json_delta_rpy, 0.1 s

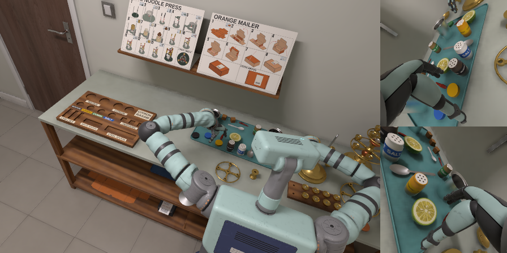R 601 -94 90, 0 -1 -100, 87 50 -1, 81, tips 13 -10 103, 18 89 104, 3 90 105. L 542 257 104, 0 0 -100, -79 61 0, 81, tips 13 10 103, 18 -89 104, 3 -90 105. Base. Camera -372 164 1056, 69 19 -70, 35 -93 9

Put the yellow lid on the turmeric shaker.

{"left": {"position": {"x": -0.1, "y": 0.3, "z": 0.0}}, "base": {"forward": 2.6, "left": 1.8, "turn_left": 0.0}}
